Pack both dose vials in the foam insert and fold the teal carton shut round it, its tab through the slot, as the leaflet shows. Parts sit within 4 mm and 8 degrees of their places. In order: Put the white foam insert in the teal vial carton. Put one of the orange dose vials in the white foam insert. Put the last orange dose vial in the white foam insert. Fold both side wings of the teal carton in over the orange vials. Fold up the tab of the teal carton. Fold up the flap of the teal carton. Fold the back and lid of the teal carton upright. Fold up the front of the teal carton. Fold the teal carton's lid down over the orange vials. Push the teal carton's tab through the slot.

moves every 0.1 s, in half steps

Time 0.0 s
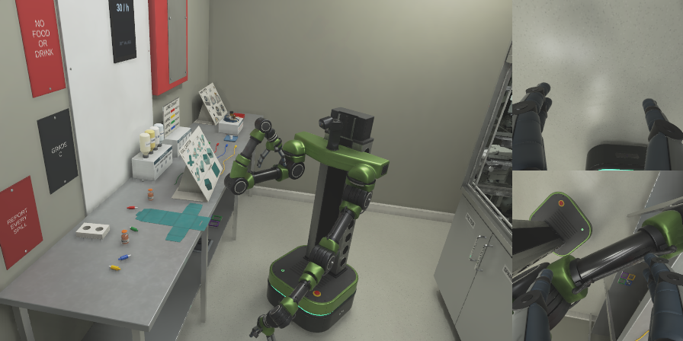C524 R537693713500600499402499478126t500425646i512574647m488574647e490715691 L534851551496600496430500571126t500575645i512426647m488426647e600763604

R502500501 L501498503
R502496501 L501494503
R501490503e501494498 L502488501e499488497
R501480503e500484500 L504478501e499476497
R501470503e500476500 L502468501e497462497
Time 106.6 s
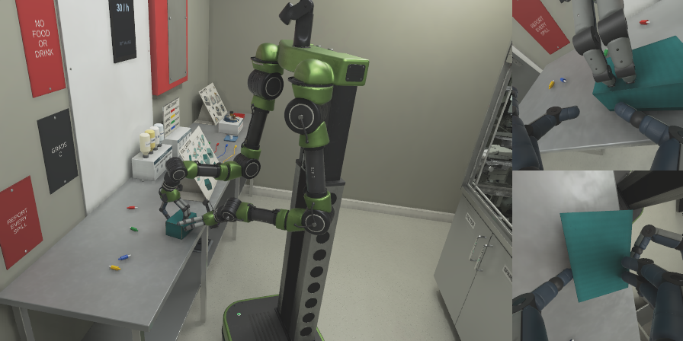C524 R431710587529595489589469467066t500457642i512541642m488541642e502664635 L443712574409540495519553583080t500530629i512397628m488470631e568662529

hold
L500498500
R504498501500500498500 L502498500
R502498502499500496500 L502496500
L502494500
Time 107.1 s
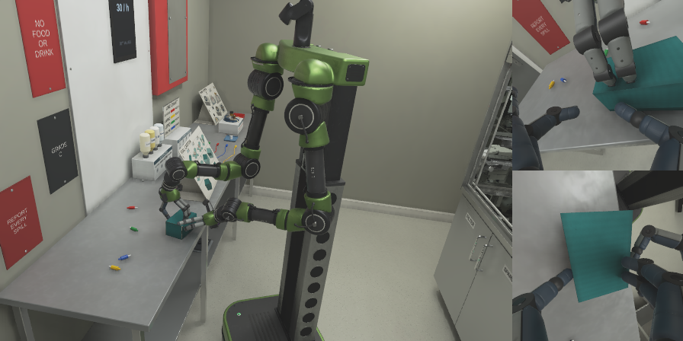C524 R431710587530595489589468467066t500457642i512541642m488541642e502663635 L443712574409540495519553583080t500531629i512397628m488470631e569662529

L500494500
L498496500
Rt500504500 L498498502
L496500503
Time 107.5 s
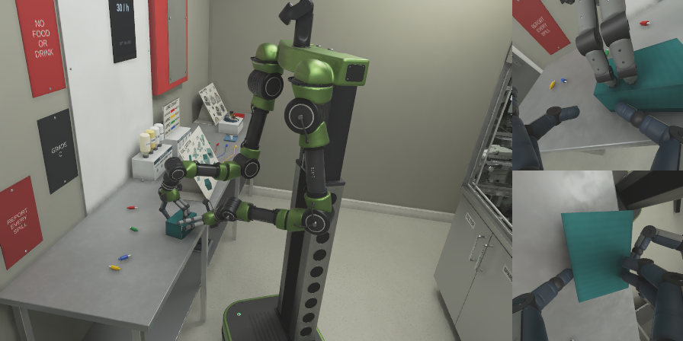C524 R431710587531595489588467467066t500458642i512541642m488541642e502663634 L443711574409540495519553583081t500531629i512397628m488470631e569662529

hold
hold
hold
L500500502
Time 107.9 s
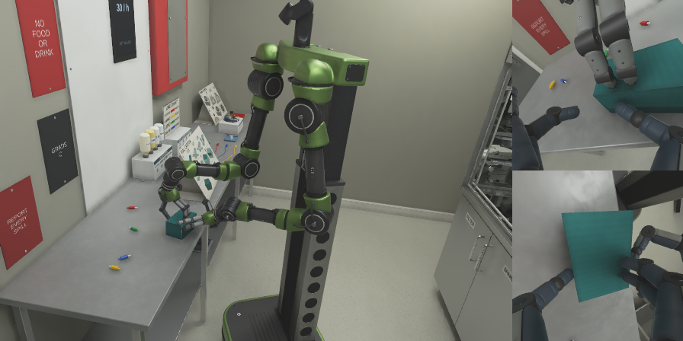C524 R431710587531595489588467467065t500458642i512541642m488541642e502663634 L442711574409540495519553583081t500531629i512397628m488470631e568662529

R504500499501500504500 L498502502
Rt500503500 L496502503
R506500499501500506500 L496502503
L494502503
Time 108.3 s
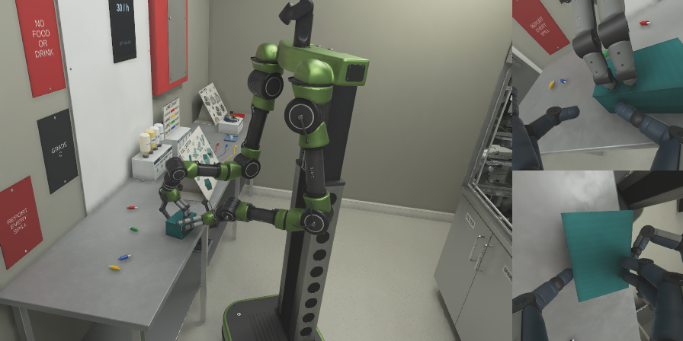C524 R431710587528595489589470466066t500458642i512541642m488541642e502664635 L442711574409540495519553583080t500531629i512397628m488470631e568662529

L493502503
Ri500501501 L489500504
L489500504
L491498504
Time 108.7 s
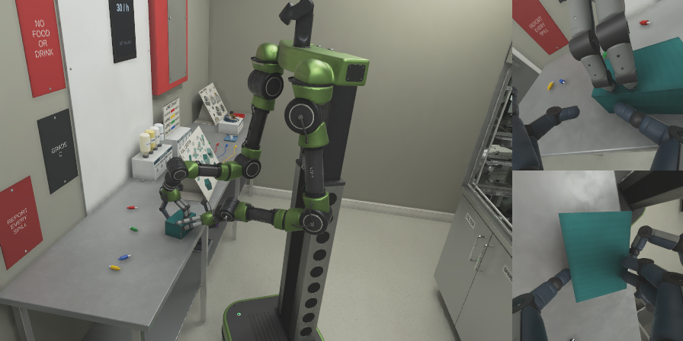C524 R431710587527596489589471466069t500455642i512541643m488541642e503664635 L441712575409540495519553583079t500529628i512397628m488470631e567663530

Rt500507500
hold
Rt500508499
Rt500509499
R504502499
R502502502t500510499 L500498500
